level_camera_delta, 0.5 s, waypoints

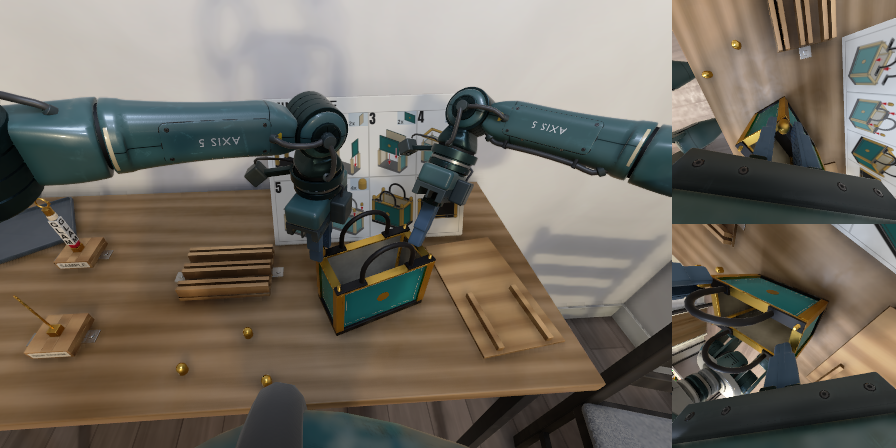R 136 386 375, -32 85 -42, 52 53 68, 0. L -25 381 349, 0 100 0, 37 0 93, 22. Base. Head -9 43. Camera 523, 0 69 73, 100 0 0

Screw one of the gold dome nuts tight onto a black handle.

R501503500500500500500 L501500501500373500500 B500500500 E500500
